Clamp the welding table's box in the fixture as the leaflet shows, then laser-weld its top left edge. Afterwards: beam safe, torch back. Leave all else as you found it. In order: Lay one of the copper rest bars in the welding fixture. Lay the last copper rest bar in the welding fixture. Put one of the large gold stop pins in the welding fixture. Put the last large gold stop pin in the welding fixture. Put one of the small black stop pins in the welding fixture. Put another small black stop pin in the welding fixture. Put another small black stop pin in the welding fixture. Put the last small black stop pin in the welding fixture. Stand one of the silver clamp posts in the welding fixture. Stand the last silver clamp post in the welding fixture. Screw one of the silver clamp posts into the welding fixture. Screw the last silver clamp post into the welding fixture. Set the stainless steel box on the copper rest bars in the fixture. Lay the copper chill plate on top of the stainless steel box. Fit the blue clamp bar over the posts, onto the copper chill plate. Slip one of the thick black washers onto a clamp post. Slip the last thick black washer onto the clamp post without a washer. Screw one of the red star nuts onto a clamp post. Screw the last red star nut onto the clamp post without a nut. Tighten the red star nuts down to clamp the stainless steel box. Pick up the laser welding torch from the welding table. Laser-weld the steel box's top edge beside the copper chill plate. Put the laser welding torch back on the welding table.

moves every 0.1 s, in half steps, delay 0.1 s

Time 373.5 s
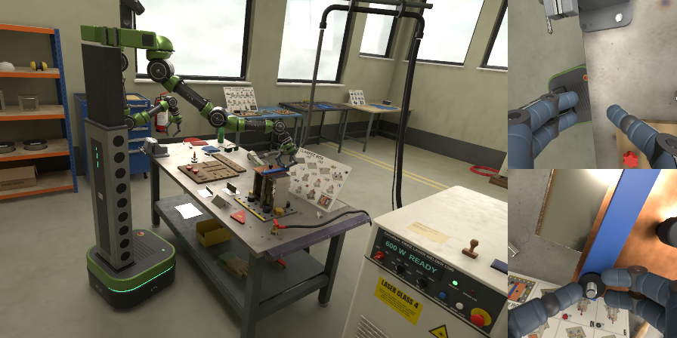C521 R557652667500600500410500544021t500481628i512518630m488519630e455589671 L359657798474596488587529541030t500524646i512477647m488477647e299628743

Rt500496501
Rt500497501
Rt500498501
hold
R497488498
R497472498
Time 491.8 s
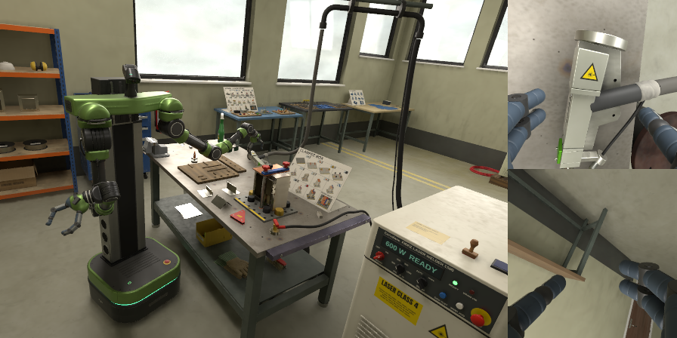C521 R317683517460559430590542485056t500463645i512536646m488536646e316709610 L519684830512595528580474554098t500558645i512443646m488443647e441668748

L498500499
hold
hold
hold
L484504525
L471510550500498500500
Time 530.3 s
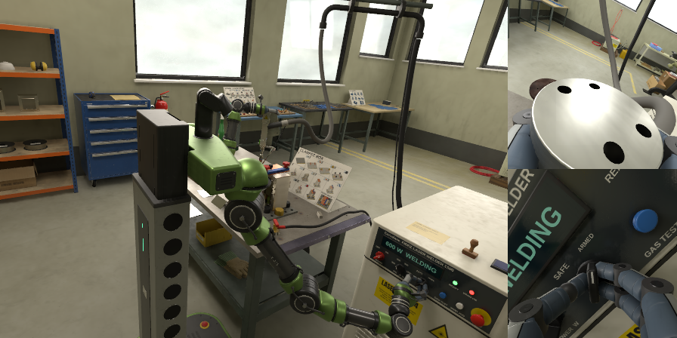C521 R681696492581500559542570443003t500490644i512511646m488511646e559689458 L534584700574529561567469433019t500530644i512496641m488490641e467649640

L502490499
L503490497
L503490497
hold
L503488497
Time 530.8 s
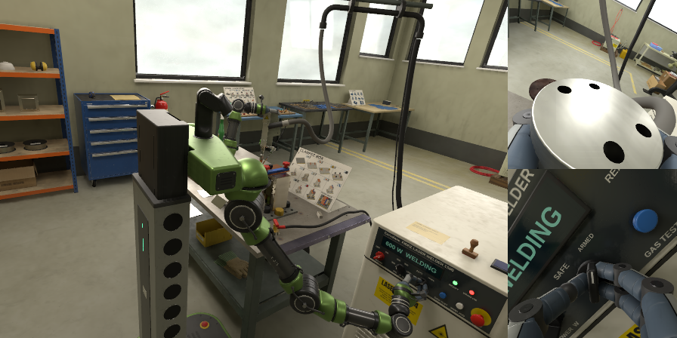C521 R681696492581500559542570443003t500490644i512511646m488511646e559689458 L535584700574529561567469433019t500530644i512496641m488490641e468648640

L503488497
L502490499
L502490499
L502490499
hold
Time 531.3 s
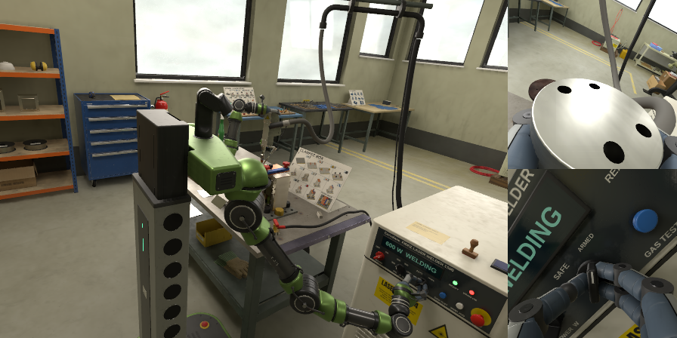C521 R681696492581500559542570443003t500490644i512511646m488511646e559689458 L536584701574529561567469433019t500530644i512496641m488490641e468648640

L503488497
Rt500528484m500475486 L503488497
L503488497
L503490497
L501490496
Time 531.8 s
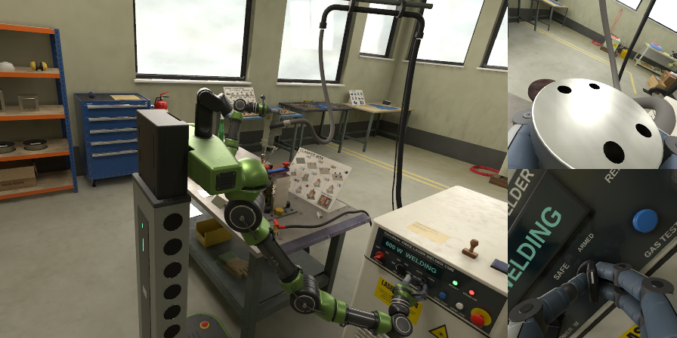C521 R681696492581500559542570443003t500490644i512511646m488511646e559689458 L538584702574529561567469433019t500530644i512496641m488490641e469647640

L503488497
R494500499497498497500 L502488499
R494500499488498491500 L502488499
R494500499464498472500 L500490498
R494500499430500449500 L501490496
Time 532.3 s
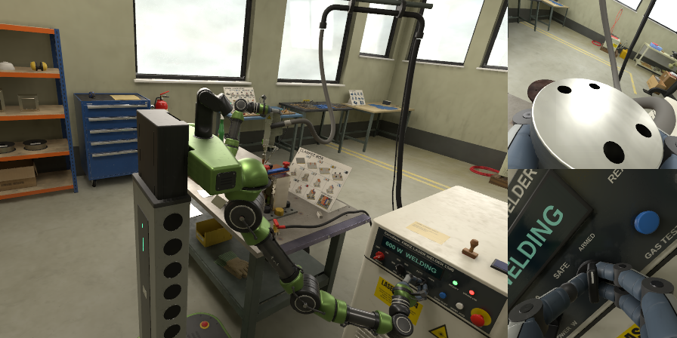C521 R681696492581500559546564438003t500490645i512511646m488510645e560688458 L539584703574529561567469433019t500530644i512496641m488490641e470647640

R494500499401500427500
R494500499385500415500
R497500497401498427500
R497500497435498455500
hold
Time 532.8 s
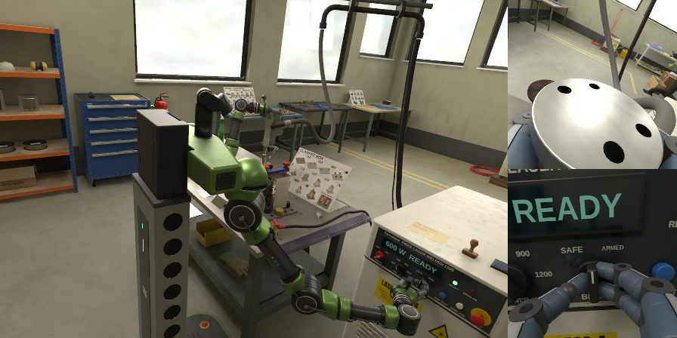C521 R681696493580500559559486420003t500490645i512511646m488511646e561688457 L539584703574529561567469433019t500530644i512496641m488490641e470647640

hold
hold
hold
R497500497540500529500 L499490496
R497500497580500558500 L500490498
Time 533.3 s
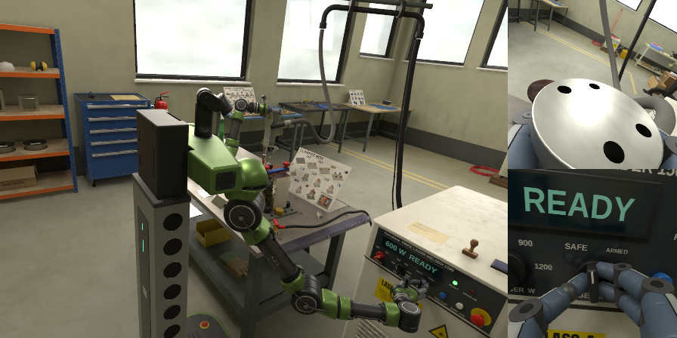C521 R681696493580500559559485420003t500490645i512511646m488511646e561688457 L539584703574529561567469433019t500530644i512496641m488490641e470647640

R497500497612500580500
R497500497615500585500 L502488499
R495500497594498569500 L503488497
R495500497564498547500 L503488497
R494500499535498523500t500527485i500474486 L501490496
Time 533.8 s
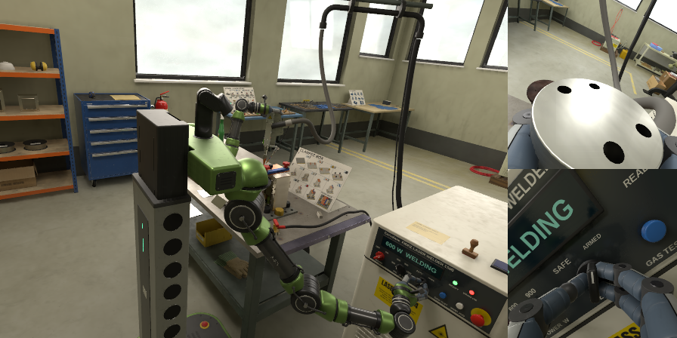C521 R681696492580500559545565439003t500490645i512511646m488511646e560688458 L540584704574529561567469433020t500530644i512496641m488490641e470646640

R494500499516500510500 L501490496
L503488497
L503488497
L503488497
L502490499
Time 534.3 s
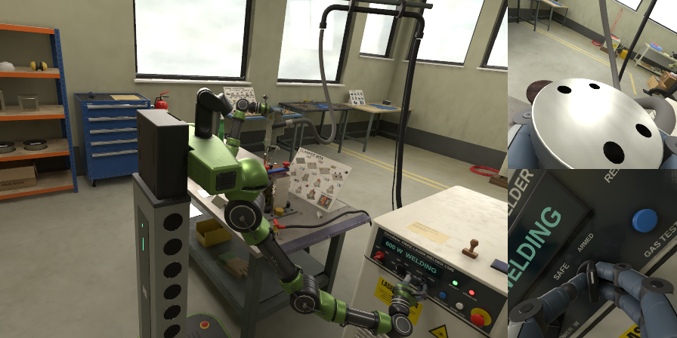C521 R681696492581500559542571443004t500490645i512511646m488511646e559689458 L541584705574529561567469433020t500530644i512496641m488490641e471646640

hold
L502490499
hold
L503488497
L503488497
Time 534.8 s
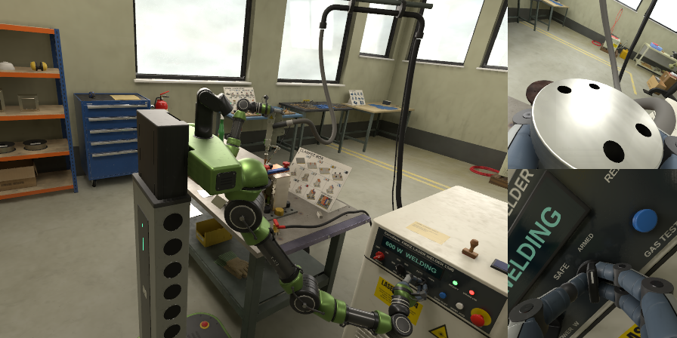C521 R681696492581500559542571443004t500490645i512511646m488511646e559689458 L542584706574529561567469433019t500530644i512496641m488490641e471645640

L503488497
L503490497
L503490497
L502490499
hold
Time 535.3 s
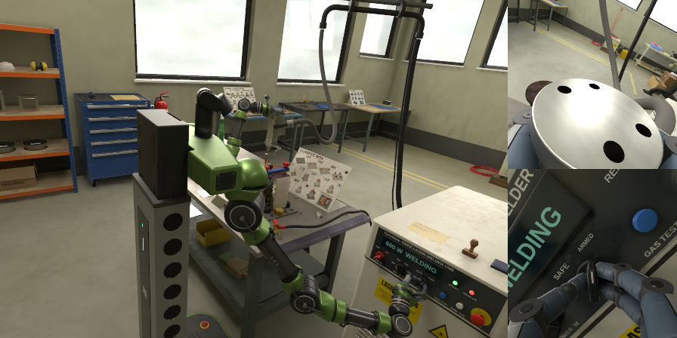C521 R681696492581500559542571443004t500490645i512511646m488511646e559689458 L543584707574529561567469433019t500530644i512496641m488490641e472644640

L500488498
L503488497
L503488497
L503490497
L500490498
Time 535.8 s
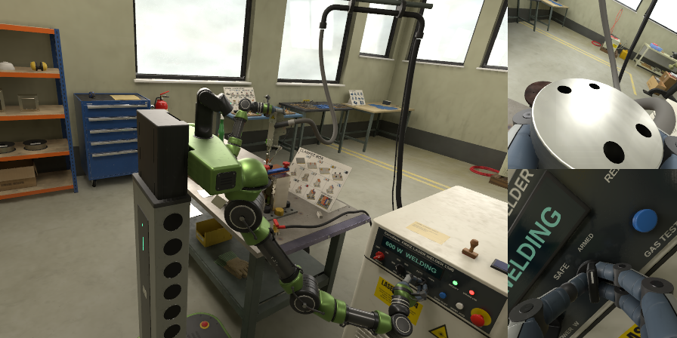C521 R681696492581500559542571443004t500490645i512511646m488511646e559689458 L544584707574529561567469433020t500530644i512496641m488490641e472644640

L500490498
L502490499
L502490499
hold
L500488498
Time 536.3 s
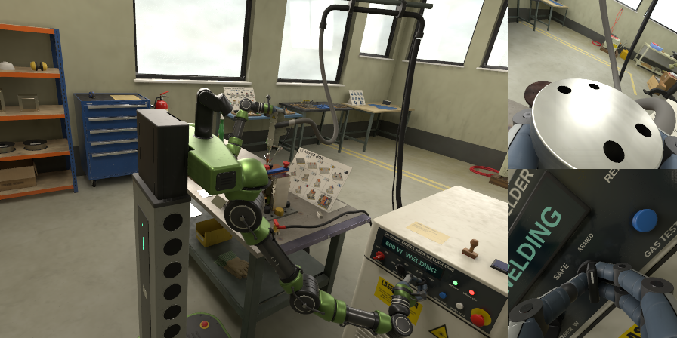C521 R681696492581500559542571443003t500490645i512511646m488511646e559689458 L545584708574529561567469433019t500530644i512496641m488490641e473643640

L500488498
R494500499500498500500 L502488499
R494500499491498494500 L502490499
R494500499477500484500 L500490498
R494500499446500460500 L500488498
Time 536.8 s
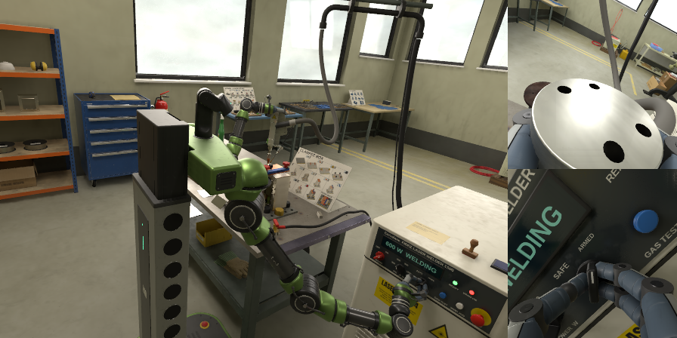C521 R681696492581500559544566440004t500490645i512511646m488510645e560688458 L546584709574529561567468433019t500530644i512496641m488490641e473642640

R494500499415500437500 L500488498
R494500499391498419500
R494500499389498418500
R497500497418498440500
R497500497455500468500
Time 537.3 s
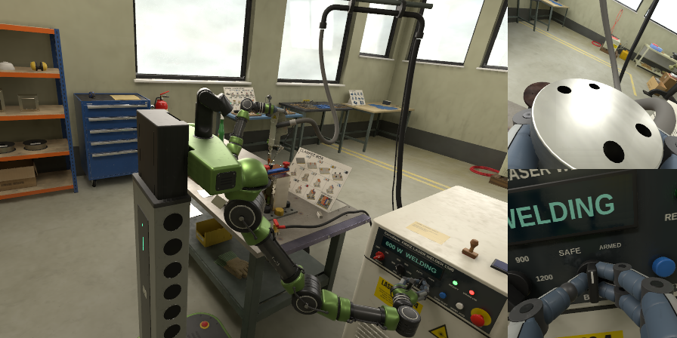C521 R681696493580499559559490420003t500490645i512511646m488511646e561688457 L547584710574529561567468433020t500530644i512496641m488490641e473642640

R497500497484500490500
hold
hold
R497500497540500529500
R497500497578500559500 L500490494
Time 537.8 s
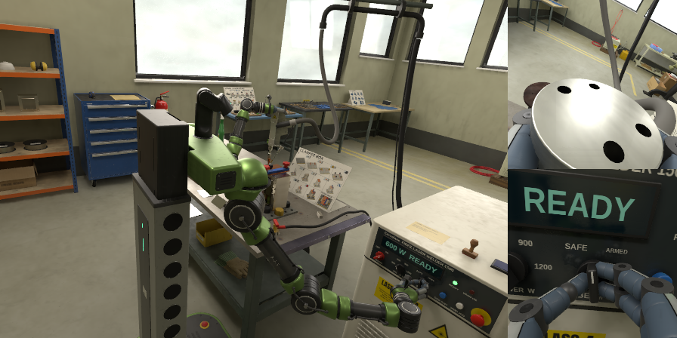C521 R681696493581500559559485420003t500490645i512511646m488511646e560688457 L547584710574529561567468433020t500530644i512496641m488490641e473642640

R497500497611500582500 L499490496
R497500497608498579500 L501490496
R497500497545498532500 L501488496
R495500497470498478500 L501488496
R494500499411500434500
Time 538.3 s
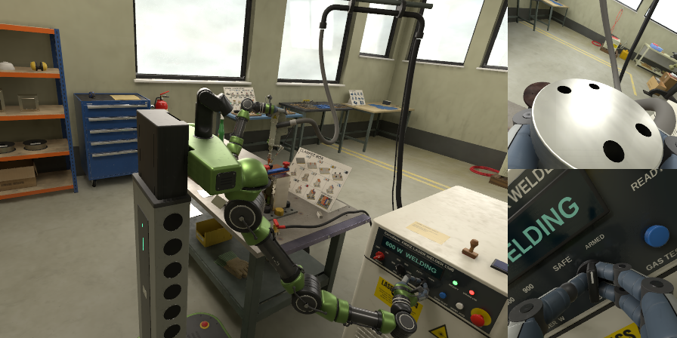C521 R681696492580500559554542427003t500490645i512511646m488511646e561687457 L548584711574529561567468433020t500530644i512496641m488490641e474641640

R494500499394500421500
R495500497420500441500
R497500497456498468500
hold
hold
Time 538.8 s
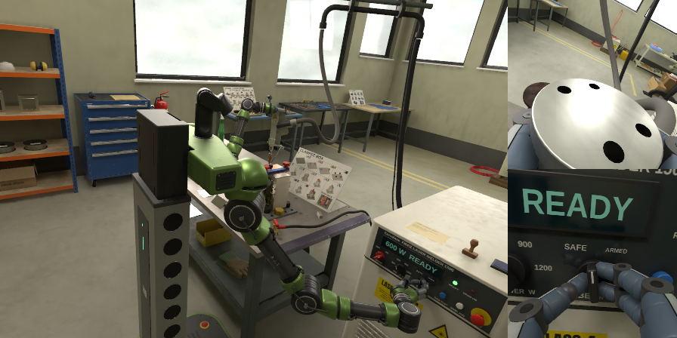C521 R681696493580500560559481421003t500490645i512511646m488511646e560688457 L548584711574529561567468433020t500530644i512496641m488490641e474642640

hold
R497500497471500478500 L492484490
R497500497439500456500 L487478486
R497500497417500438500 L485470488
R497500495417500438500 L488466491
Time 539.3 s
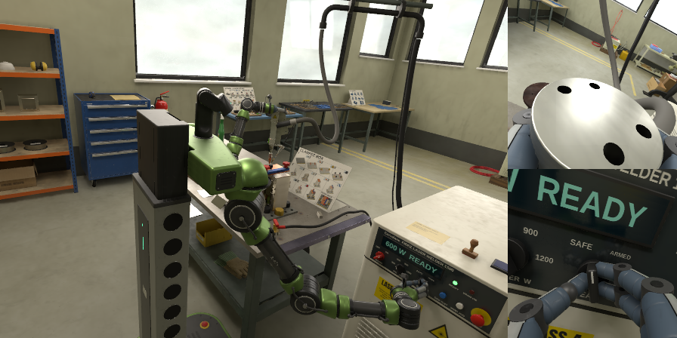C521 R681696493580500560552450431003t500490645i512511646m488511646e559689458 L546583710574529561567468433020t500530644i512496641m488490641e473641640

R497498495441500456500 L491470494
R497498495
hold
hold
hold
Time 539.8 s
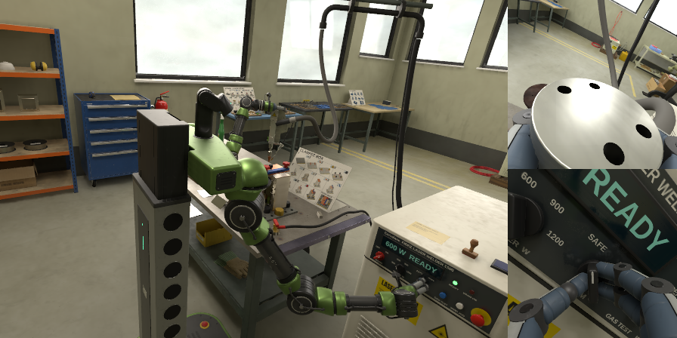C521 R681696493580500560540425447003t500490645i512511646m488510645e557691459 L546581710574528561567468433020t500530644i512496641m488490641e473640641

hold
Rt500514494i500486494m500487494 L487478503
R494498492t500501500i500499500m500499500 L473470516
R469496478t500499500i500501500m500501500 L450466525498502500500
R441490471500500500500t500498500i500502500m500502500 L434470524
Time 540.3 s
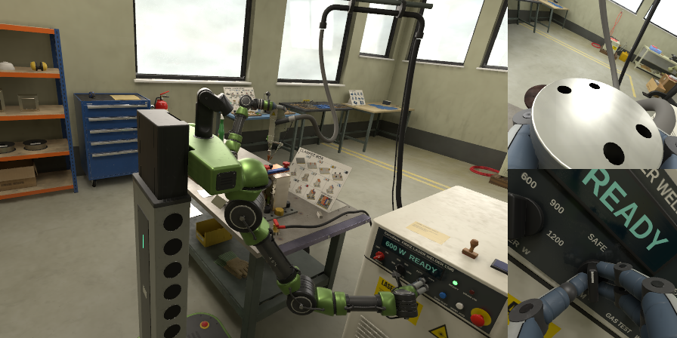C521 R680696492580500560540425447007t500488646i512513647m488512646e556691459 L543578713574528561567468433020t500530644i512496641m488490641e471637642

R417470502502496507500t500497499i500503499m500503499 L416476520500502500500
R409446549505492512500t500491500i500507500m500508500 L407478518502502500500
R408430592504490517500t500483500i500516500m500517501 L402480519502502500500
R411426614504488517500t500482500i500517500m500518501 L402482520502502500500
R413428622499488518500t500487500 L402482519502502500500
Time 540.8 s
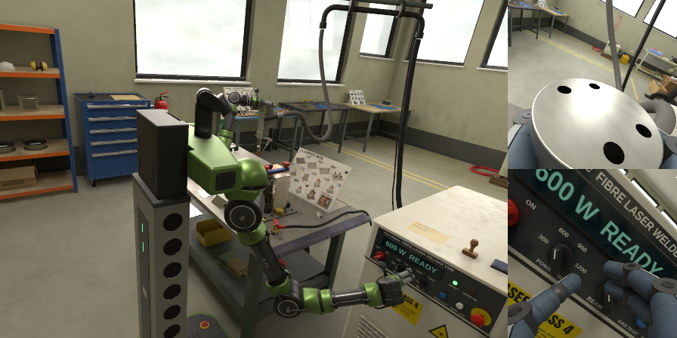C521 R662686502577506563548430448037t500473645i512526646m488526647e545698462 L524576719574525562567471432020t500530644i512496641m488490641e459636646

R413432624498488516500 L403482517502502499500
R411436624496490516500 L401482514502502499500
R411438622496490516500 L401482516502502499500
R411438622494492515500 L400482518502502500500
R409440623493492513500 L407482518502502500500
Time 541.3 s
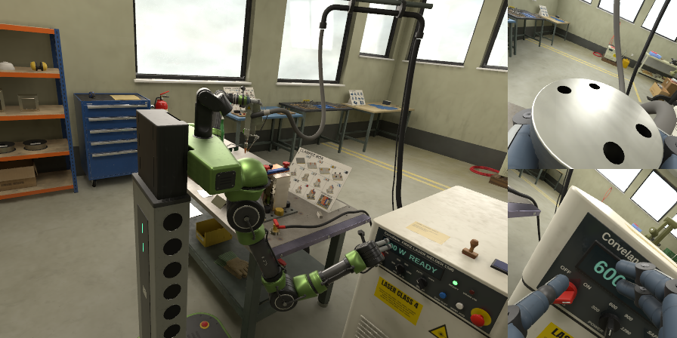C521 R643673529572517568560435454049t500466645i512533646m488533647e543699471 L504575725574521563567474430020t500530644i512496641m488490641e446635648

R409442623491492510500 L434484510
R409442623492494508500 L465486501
R411444624494496509500
R411444624494496507500
R413444624497498505500
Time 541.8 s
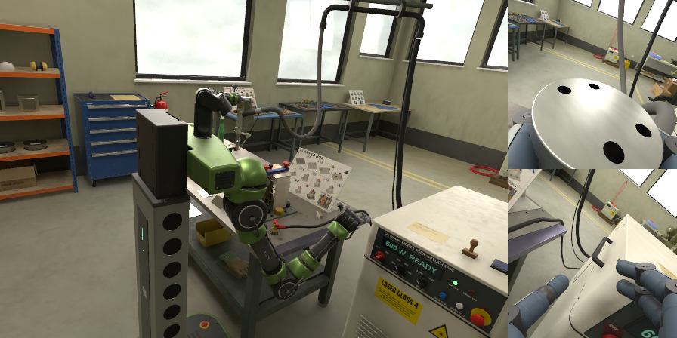C521 R624662556568526569566436460049t500466645i512533646m488533647e543697484 L496574727574520564567475430020t500530644i512496641m488490641e441634649

R413442624497498505500
R412442626 L496488491
R412444626499498504500
R414446629
R414444627501500502500
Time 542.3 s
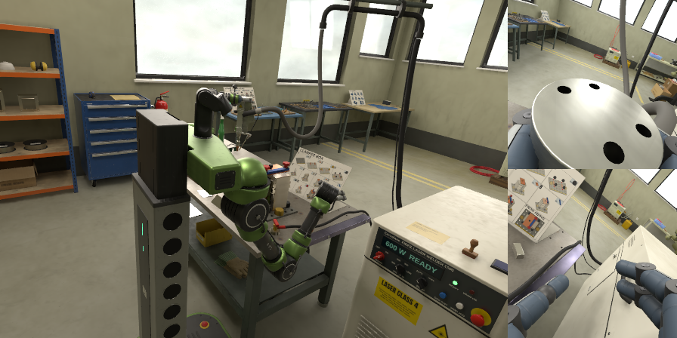C521 R606651584566530568568437461049t500466645i512533646m488533647e542691503 L496574727574520564567475430020t500530644i512496641m488490641e441634649

R414446627
R412448628
R410450628504500501500
R408450627
R406454625
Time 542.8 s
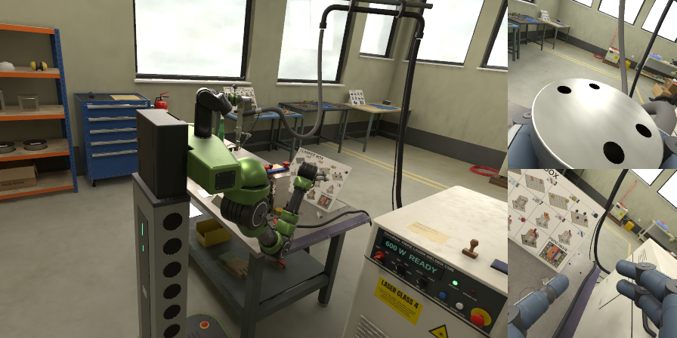C521 R588641612567530568568439460049t500466645i512533646m488533647e536682522 L496574727574520564567475430020t500530644i512496641m488490641e441634649

R404456624
R402460624
R401464623
R397468622502498499500
R395474620
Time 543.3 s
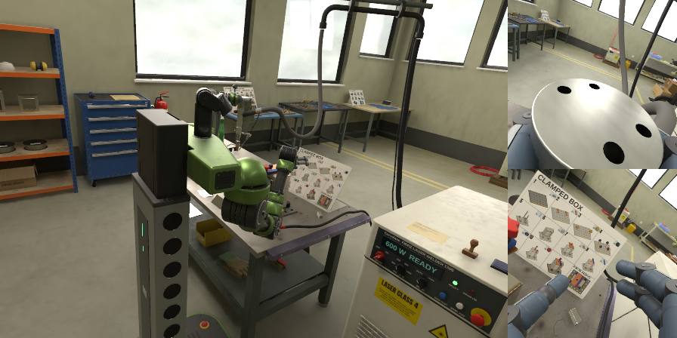C521 R568633640567530568568439460049t500466645i512533646m488533647e525669538 L496574727574520564567475430020t500530644i512496641m488490641e441634649

R391482619
R390492616503498497500
R388506616501498496500
R387518612
R386534607
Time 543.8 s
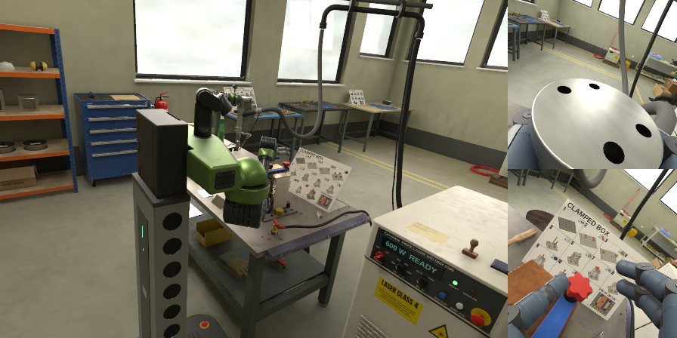C521 R545633666567528569567438460049t500466645i512533646m488533647e511656550 L496574727574520564567475430020t500530644i512496641m488490641e441634649

R387548597500498498500
R394562584499496498500
R405564565
R437548538
R467524514
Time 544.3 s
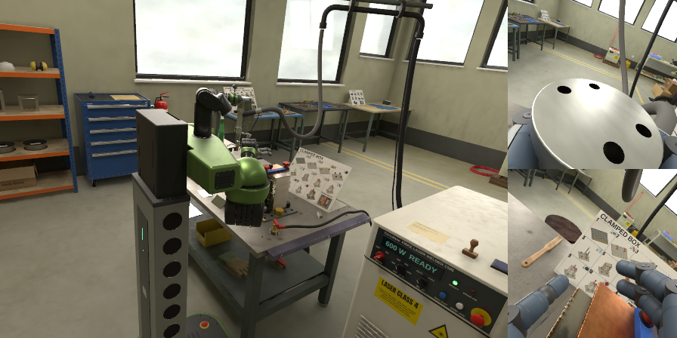C521 R524645684567528569567436462049t500466645i512533646m488533647e500643555 L496574727574520564567475430020t500530644i512496641m488490641e441634649

hold
hold
hold
hold
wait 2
R501494490
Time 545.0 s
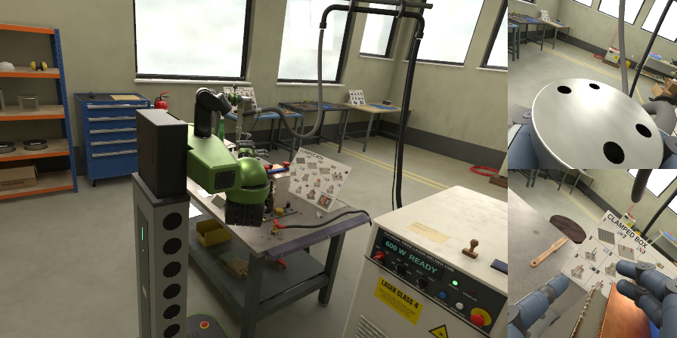C521 R523646685566528570567436462049t500466645i512533646m488533647e499643555 L496574727574520564567475430020t500530644i512496641m488490641e441634649

hold
hold
R500494492
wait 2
R483498487492492508500t500505500i500492500m500495500 L527494468492502500500
R468500481482482516500i500490500 L555498446487504501500
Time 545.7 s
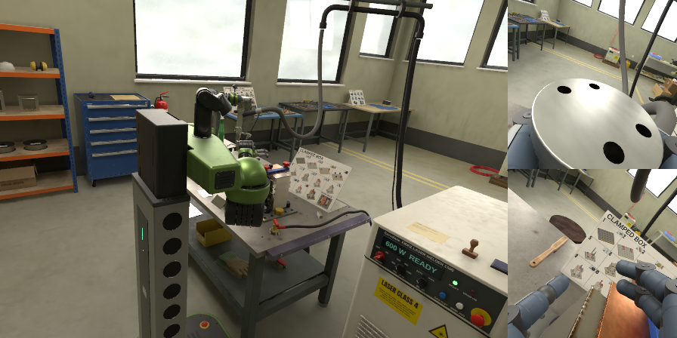C521 R523646685566528570567436462049t500467645i512533646m488533647e500643555 L496574727574520564567475430020t500530644i512496641m488490641e441634649

R454496463470472529500t500505500i500496500m500495500 L583504426483504502500
R453488441464466536500t500505500i500496500m500495500 L591504420483504502500
R460470415462464544500t500505500m500495500 L589504419481504501500
R466458397463468548500t500504499i500497500m500497499 L586504421481504501500
R476452399467476547500t500513496i500490498m500490498 L584504422481504501500
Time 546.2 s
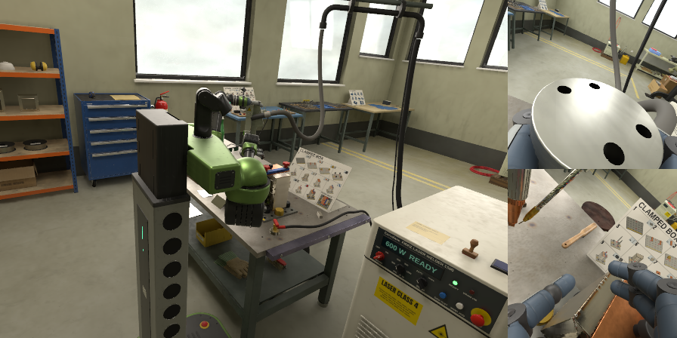C521 R514645675542556571585449491033t500475645i512524646m488525647e505643555 L513577713575526561566470432020t500530644i512496641m488490641e454641646

R481456413475486541500t500504499i500498499m500497499 L581504426483504502500
R490470442483494527500t500509498i500494499m500493499 L557500444485504502500
R494482467492498515500t500494502i500504501m500503501
hold
hold
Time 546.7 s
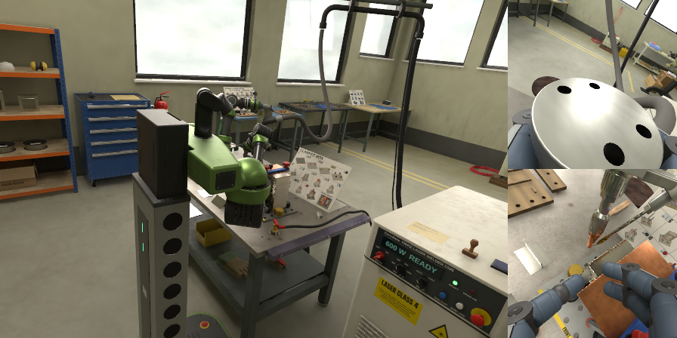C521 R511639662521573565595469504022t500481644i512520646m488520646e509642555 L526580703575531558566465434020t500530644i512496641m488490641e462644643

R497496495
hold
hold
hold
hold
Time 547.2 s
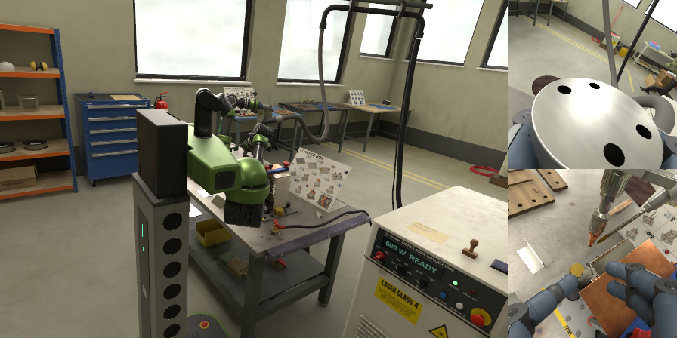C521 R511639662521573565595469504029t500476645i512522646m488522646e509642555 L526580703575531558566466433020t500530644i512496641m488490641e462644643

hold
hold
hold
hold
hold
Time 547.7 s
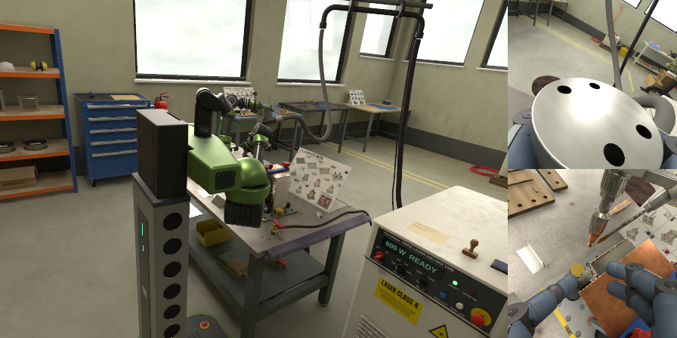C521 R511639662521573565595469504029t500476645i512522646m488522646e509642555 L526580703575531558566465433020t500530644i512496641m488490641e462644643

R526482463507502496500
R556468434515506489500
R585462400522510485500
R596468384523512483500
R599482377523512483500
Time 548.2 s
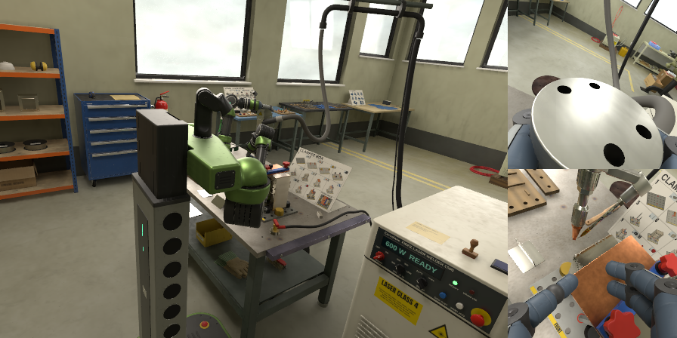C521 R520635652527566570593464498029t500476645i512522646m488522646e514654550 L526580703575531558566465433020t500530644i512496641m488490641e462644643

R602494375520512485500 L496488491
R604506376518512484500 L500490485
R604516376518512486500 L503494480
R603524378516512486500 L506496475
R605530380516512487500 L507498473
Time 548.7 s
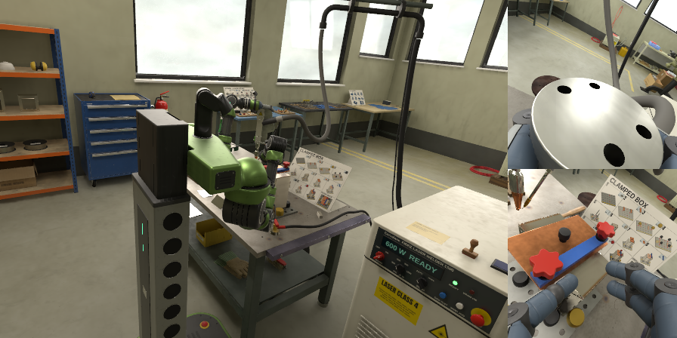C521 R542635627539552576588455485029t500476645i512522646m488522646e524673536 L526580702575531558566466433020t500530644i512496641m488490641e462645643

R605534380514512485500 L508496475
R605538380512510486500 L509496480
R602540382512510485500 L510494486
R600542381510508486500 L512492495
R598544383510510486500 L513490499
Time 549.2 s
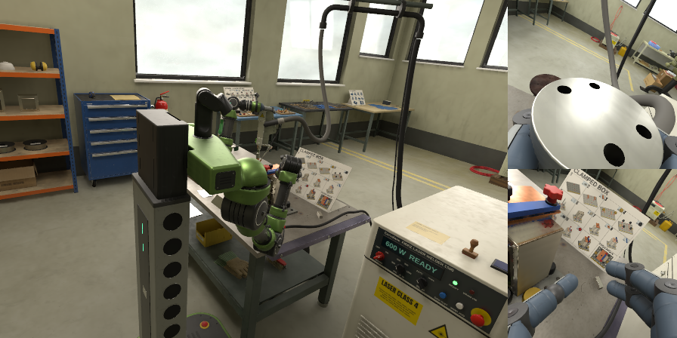C521 R565642603549539577582449474029t500476645i512522646m488522646e531688517 L529582699575531558566465433020t500530644i512496641m488490641e464647641

R598544381510510486500 L512490503
R598544383510510486500 L512490503
R597546380510510486500 L514490503
R596546382508510485500 L514488503
R594548382508510485500 L514488503
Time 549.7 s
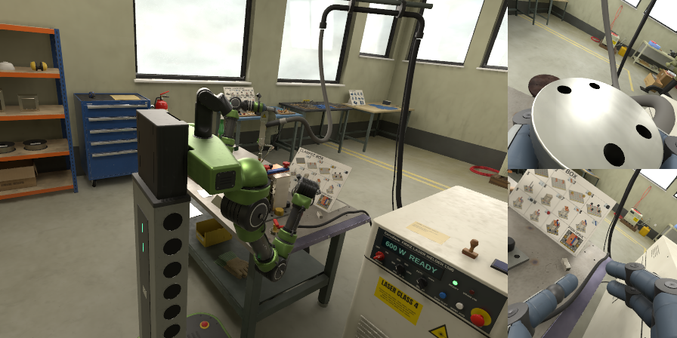C521 R586652580558529576575443465029t500476645i512522646m488522646e533699495 L532582701575532558566465433020t500530644i512496641m488490641e466646641

R596548382508510485500 L514488503
R595548380509512488500 L514488503
R597550380509512488500 L514488503
R594550382507512487500 L514488503
R594552382507512489500 L512488503
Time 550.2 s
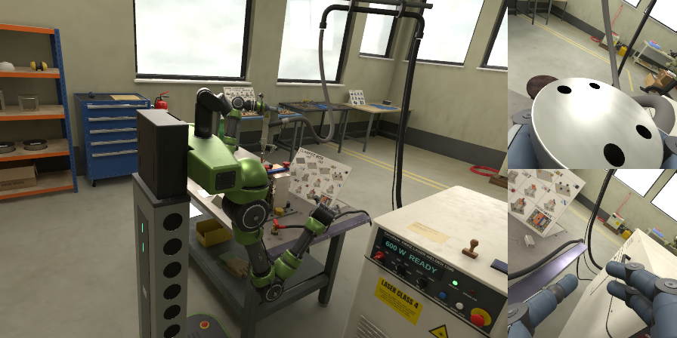C521 R606662555565519573566439457029t500476645i512522646m488522646e528704478 L536582704575531558566465433020t500530644i512496641m488490641e468644641

R594552382507514489500 L512488503
R594552382507514489500 L514488503
R592554381505514489500 L514490503
R592554381505514489500 L514488503
R592556381502514490500 L514490503
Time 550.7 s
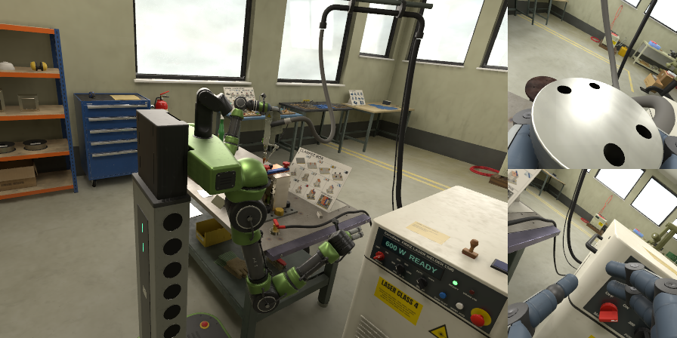C521 R626674531573510568557436449029t500476645i512522646m488522646e526706469 L539582706575531558566466433020t500530644i512496641m488490641e469643641

R590556381502512490500 L514488503
R590554381502510490500 L512488503
R588554380502510492500
R589552378500510492500
R587550376498508491500
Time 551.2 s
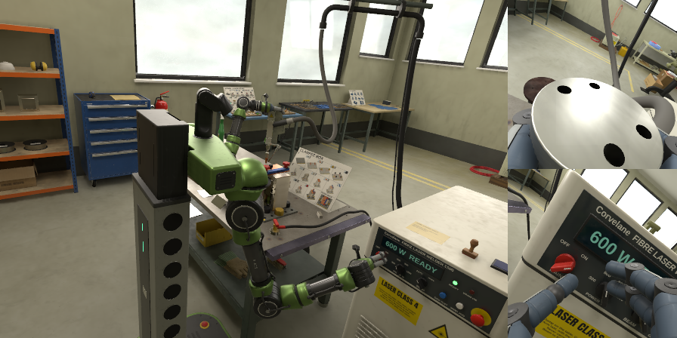C521 R646686507578504563549433444029t500476645i512522646m488522646e532704464 L542583708575531558566466433020t500530644i512496641m488490641e471641641

R585546375498506491500
R576542379498504493500 L498488491
R567534391498504493500
R542522424
hold
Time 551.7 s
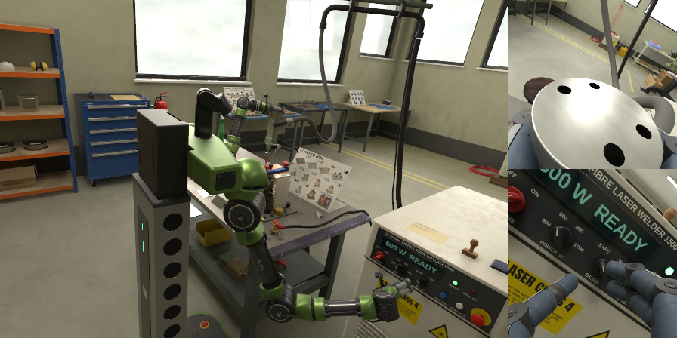C521 R663695483580500560543430443029t500476645i512522646m488522646e543699456 L542582708575531558566466433020t500530644i512496641m488490641e471641641

hold
R499498496
hold
hold
hold
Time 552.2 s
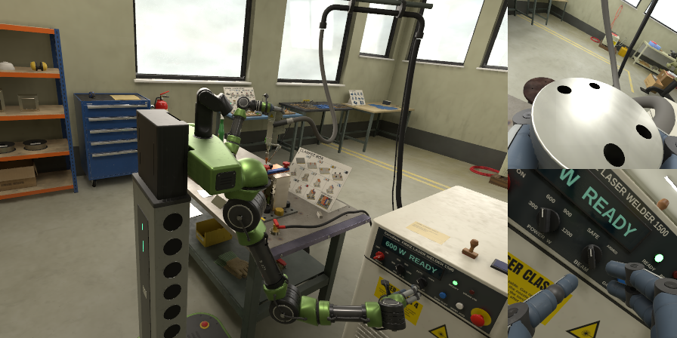C521 R664695480580500560542429443029t500476645i512522646m488522646e544698455 L542583708575531558566466433020t500530644i512496641m488490641e471641641

hold
R499500498
R498502500
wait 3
R515498508t500503500i500498500m500498500 L480488481
R530498518t500506498i500496499m500496499 L463486468
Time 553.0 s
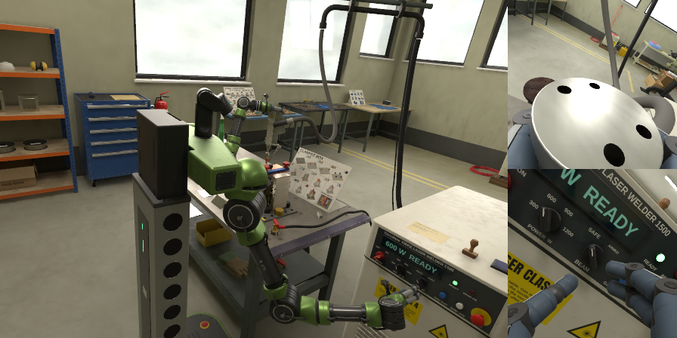C521 R665696481580500560542429443028t500477645i512522646m488522646e544698456 L542583708575531558566466433020t500530644i512496641m488490641e471642641

R545496528502500500500t500502500i500498500m500498500 L449486458
R546496528t500507498i500495499m500494499 L443486457
R543498527t500499501i500500501m500500501 L445488457
R537498524t500505499i500496499m500496499 L447488458
R532498521t500496502i500502501m500502501 L454490461
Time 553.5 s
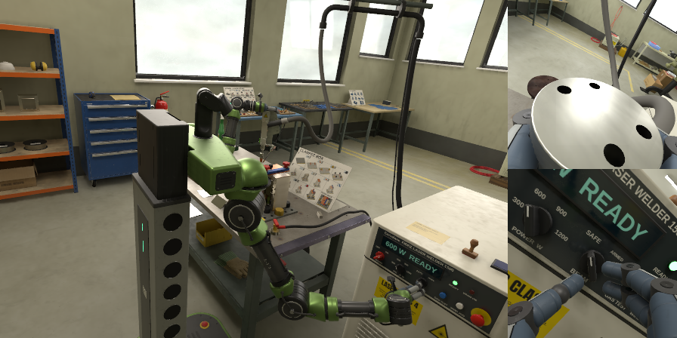C521 R674696487580500560542430443019t500482644i512518646m488518646e552694457 L531582701575531558566466433020t500530644i512496641m488490641e465647641

R528498520t500497501 L463490468
R528498520m500503501
R527500517 L492490490
R518500511 L503490497
L507490498
